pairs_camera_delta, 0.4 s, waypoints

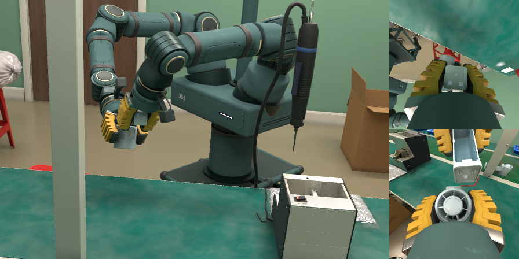R -161 17 1223, 39 66 -64, -82 -6 -57, 51. L -132 -15 1135, -39 70 60, -87 -6 -50, 27. Camera 615, 7 -92 -38

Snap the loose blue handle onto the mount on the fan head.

R: position x=+1 y=-1 z=+0 rotation rx=-0.1 ry=+0.3 rz=+0.1 grip=-10 | L: position x=-2 y=+22 z=+0 rotation rx=-1.2 ry=+0.8 rz=-0.5 grip=-22
